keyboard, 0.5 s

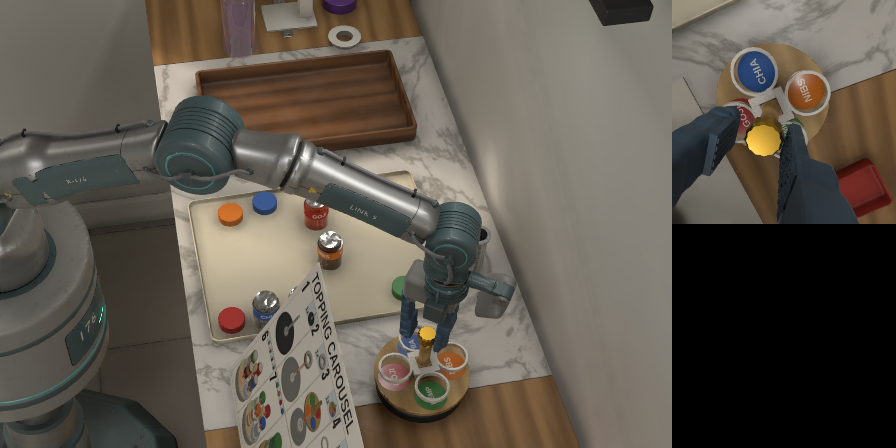R 196 1443 993, 0 100 -2, 90 -1 -44, 38. Base. Camera 1589, 2 76 65, 100 -3 0

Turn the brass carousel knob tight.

> a3 w17 q63
